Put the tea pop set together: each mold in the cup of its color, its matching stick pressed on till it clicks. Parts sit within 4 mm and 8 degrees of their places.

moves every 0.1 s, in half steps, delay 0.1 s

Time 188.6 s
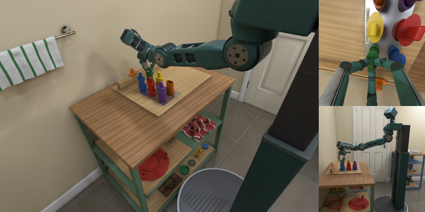C540 R474636498505599515407510464011t500486652i512507652m488507652e501586437

R500524500t500510495i489492493m511493494
R500534498i489492493m511493494
R500544498i489492494m510493494
R500548498
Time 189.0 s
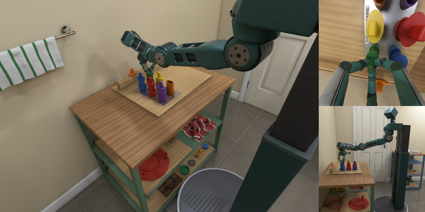C540 R473638499504599516407510464010t500486652i511507651m489506651e501586437

R502546498
R502546498
hold
hold
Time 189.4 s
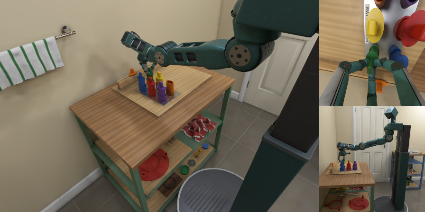C540 R473639499504598517407510464010t500486652i511506650m489507650e500585437

R503520496
R503498496
R502496500
R502496500t500508496i491495495m508495496
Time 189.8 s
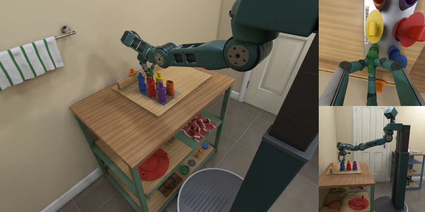C540 R473638499505599515407510464010t500486652i511507651m489506650e501586437

R503496496t500503499i497498499m503498499
Rt500499500i500500499m499500500
Ri501501500m499501500
Rt500498499i501501499m498501499
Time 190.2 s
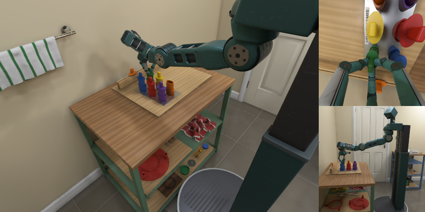C540 R474638498505599515407510463012t500484653i512507651m488507651e501587437

Rt500498499i502501499m498501499
Rt500494500i505503500m495503501
Ri506503501m494503502
Rt500495501i505503502m494503502
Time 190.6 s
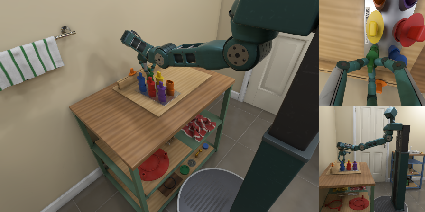C540 R474638498505599515407510463020t500480652i516509651m485509651e501587437

Ri504502501
hold
Rm498501500
R500496500
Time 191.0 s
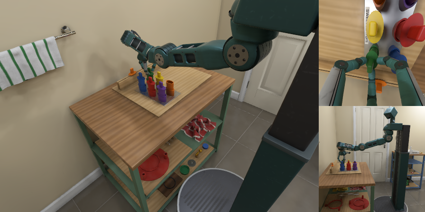C540 R473638498505599515407510463029t500477653i520511652m481511652e501587437

R500482500500496500500
R498470502500492500500
R491470504502480500500
R484476507502468498500
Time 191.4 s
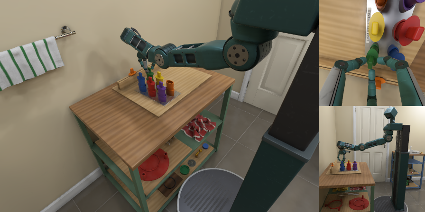C540 R473634499504599515409510460030t500477653i520512652m480512652e501587437

R480484510502460498500
R475488511504460499500
R473494513504460499500
R473496513504460499500
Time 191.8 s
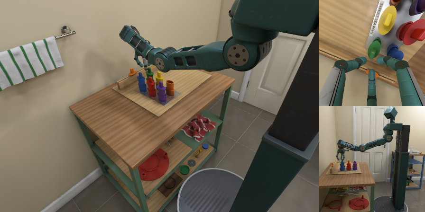C540 R469630501501598518423512437030t500477653i520512652m479512652e501590435

R473496513504460499500
R473496513504460501500
R473496513504460501500
R474498515504460499500
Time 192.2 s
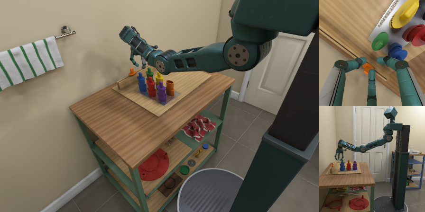C540 R463629504496598520445514418030t500477653i520512652m479512652e501593434

R474500515502460498500
R474500515502460498500
R473498513504460501500
R473500513504458501500
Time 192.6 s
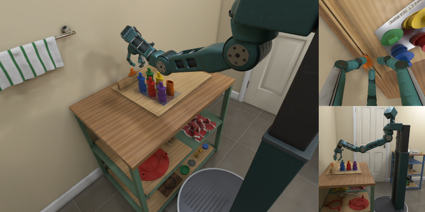C540 R457629507491598520471517406030t500477653i520512652m479512652e502594434

R473500513504460501500
R472502515504460499500
R472502515504460499500
R474504515504460501500
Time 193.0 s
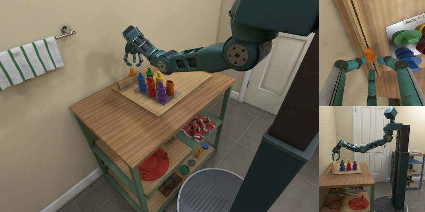C540 R451629509486597519500519402030t500477653i520512652m479512652e503594435

R477508513502460500500
R479512512502462500500
R484512507504470501500
R493512505504480501500
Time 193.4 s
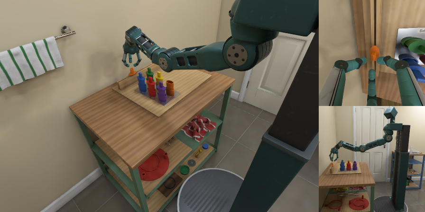C540 R446631512482597516527521406030t500477653i520512652m479512652e505592438

R498508502502490500500
hold
hold
hold
R500516500500498500500t500499500
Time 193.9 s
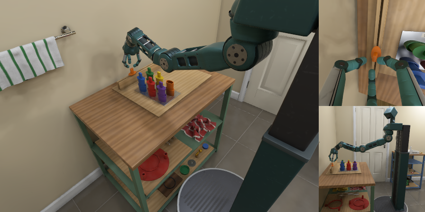C540 R446632512480597516533522408030t500477653i520512652m479512652e506593438

R500532500500496500500t500501500i499499501m501499501
R500542500t500504499i497498499m503498499
R500542500t500503500i499499500m501499500
R502536498t500501499i498499499m502499499
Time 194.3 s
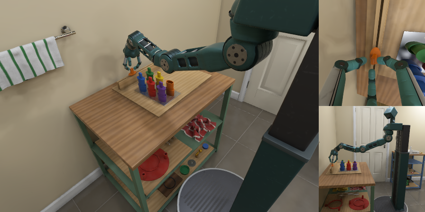C540 R445638512480597516535522409029t500477652i520511652m480511652e506594438

R500526498t500504498i494497498m506497498
R500512500500500502500t500501500i500500501m500500501
Rt500504499i496498498m504498498
Rt500507498i492496496m507496496
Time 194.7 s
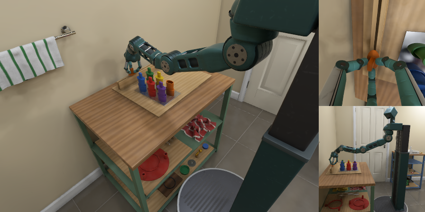C540 R445643512480597516534522409020t500481651i516509651m484509651e507596437

R500500500t500502501i498499501m502499501
Rt500501501
Rt500499500i501500501m499501501
Rt500504497i495497496m505497496
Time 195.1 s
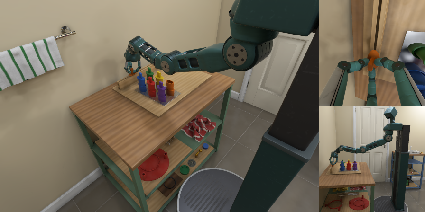C540 R446643512479597516534522409016t500483652i514508652m486508652e507596437

Ri494496496m506497496
Rt500501500i498499499m501499499
Rt500503500i497498499m503498500
Rt500504499i495497498m504498499
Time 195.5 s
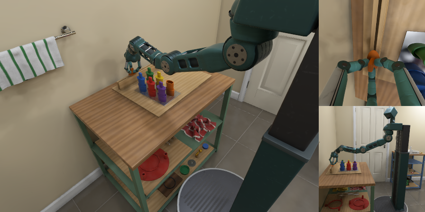C540 R446643512479597516534522409013t500484650i513507650m487507650e507596437

Rt500505498m505497498
R500496500t500506498i493496497m506496497
R500482500
R500464500m507496497
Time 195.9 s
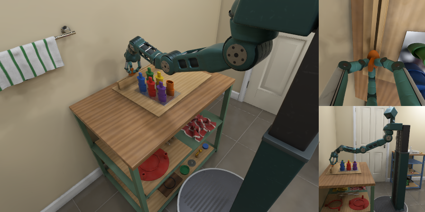C540 R446643512479597516534522409012t500485651i513507651m488507651e507596437

R500442500t500506497i492495496
R502426498500502500500
R510416492498514500500t500507497m507496496
R522420482498526500500
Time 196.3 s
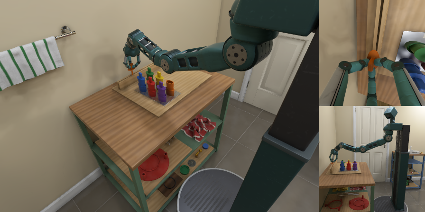C540 R446633512479597516534522409012t500485651i513507651m488507651e506594438

R542438468498532498500t500507496i491495495m508495495
R552462458498532498500t500508496i490494494m509495495
R544490466498524500500
R526510481498516500500
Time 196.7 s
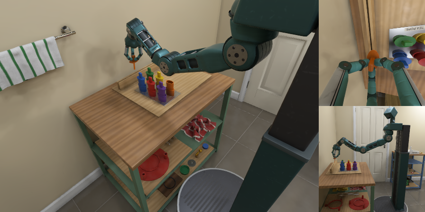C540 R453619506483597519515522403011t500486651i512507651m488507650e506597435

R514516493
R503508496498504498500
hold
hold
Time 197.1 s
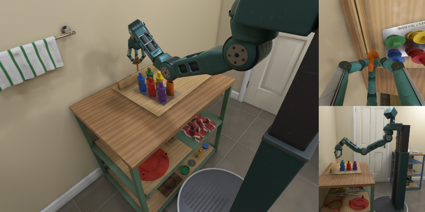C540 R457621504485597519507521402011t500486651i512507651m488507650e507601433

hold
hold
Re502498498
Re505494497
R500502500e505492497
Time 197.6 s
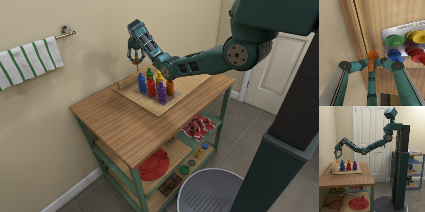C540 R457621504485597519507520402011t500486651i512507651m488507650e506600433

Re505492495
Re505490495
Re508486493
Re508484493
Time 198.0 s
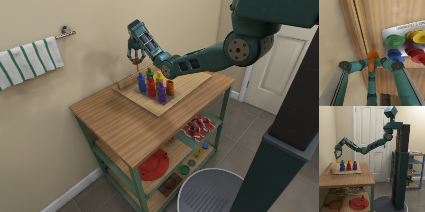C540 R457621504485597519507520402011t500486651i512507651m488507650e507598433

Re508482493
Re508480491
Re508476491
Re508476491
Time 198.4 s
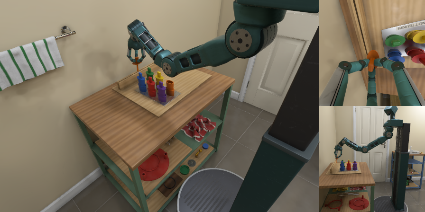C540 R457621504485597519507520402011t500486651i512507651m488507650e509594431

Re508476491
Re508474493
Re508472493
Re508472493
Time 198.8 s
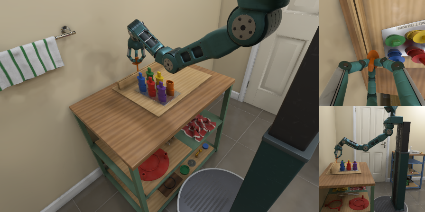C540 R457621504485597519507520402011t500486651i512507651m488507650e510589430

Re508472493
Re508470493
Rt500508496i491494495m509496495e507468495
Re505468495
